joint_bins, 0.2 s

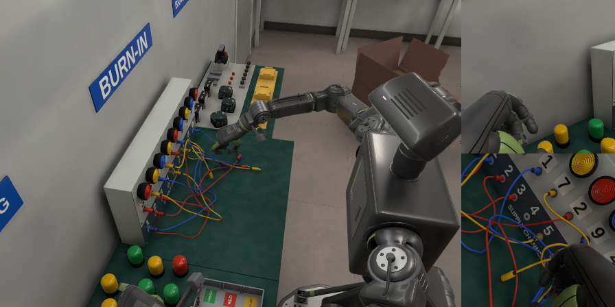R joints 44 70 -50 105 63 -47 7, 517 -342 110, 15 -8 -99, 90 42 11, 10, tips 18 29 106, 18 65 107, 6 43 74, -10 40 66, -21 39 60. L joints 60 72 -56 97 95 -36 17, 563 302 238, 23 -51 -83, -95 8 -31, 10, tips 18 -30 106, 18 -65 108, 6 -44 74, -10 -40 67, -21 -39 59. Torso joints 402. Base. Camera 294 647 1030, 15 -73 -67, -98 -20 1

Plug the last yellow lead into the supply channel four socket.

127 128 125 126 137 139 95 27 128 128 128 128 128 128 128 128 128 128 128 128 128 128 128 128 128 128 128 128 128 128 26 128 128 128 128 128 128 128 128 128 128 128 128 128 128 128 128 128 128 128
